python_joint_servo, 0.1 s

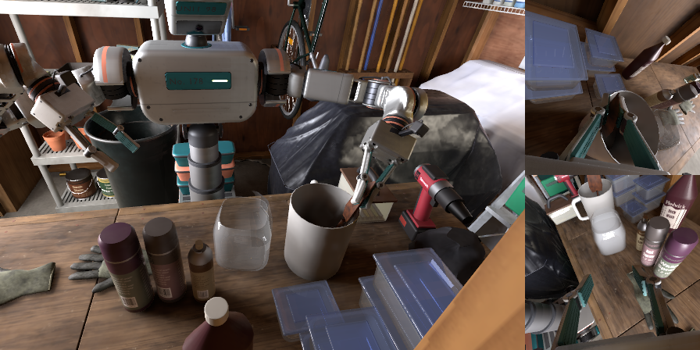R joints 67 60 -35 125 -103 93 -33, 467 -192 274, 27 67 -69, 93 -37 0, 75. L joints 84 68 -70 97 -92 62 -10, 667 335 242, 58 -56 -59, -45 -82 34, 12. Torso joints 322. Camera 1094 -1 642, -79 19 -58, 20 98 5
right.servo_j([1.163, 1.054, -0.620, 2.176, -1.798, 1.628, -0.580])
right.gripper.move(0.075)
left.servo_j([1.473, 1.180, -1.222, 1.697, -1.606, 1.085, -0.172])
left.gripper.move(0.012)
torso.move(0.322)

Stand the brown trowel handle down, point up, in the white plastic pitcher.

left.servo_j([1.471, 1.180, -1.222, 1.699, -1.606, 1.082, -0.171])
left.gripper.move(0.050)
